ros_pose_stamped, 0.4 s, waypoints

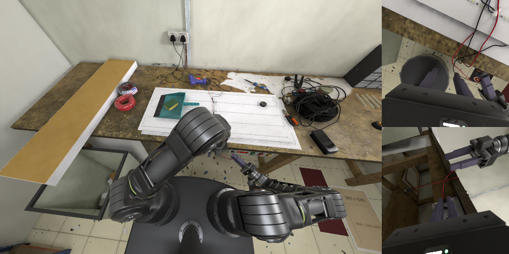R 392 -255 725, 64 77 7, 0 -9 100, 12. L 366 -111 785, 0 0 -100, 18 -98 0, 50. Camera 42 5 1575, 55 6 -83, 10 -99 0
right_pose: {position: {x: 0.3920, y: -0.2552, z: 0.7246}, orientation: {x: 0.250, y: 0.633, z: 0.695, w: 0.230}}
right_gripper: {position: 0.0117}
left_pose: {position: {x: 0.3665, y: -0.1108, z: 0.7853}, orientation: {x: 0.996, y: 0.088, z: 0.001, w: 0.000}}
left_gripper: {position: 0.0496}

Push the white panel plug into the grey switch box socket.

right_pose: {position: {x: 0.4022, y: -0.2552, z: 0.7241}, orientation: {x: 0.252, y: 0.634, z: 0.694, w: 0.231}}
right_gripper: {position: 0.0001}
left_pose: {position: {x: 0.3662, y: -0.1110, z: 0.7853}, orientation: {x: 0.996, y: 0.088, z: 0.001, w: 0.000}}
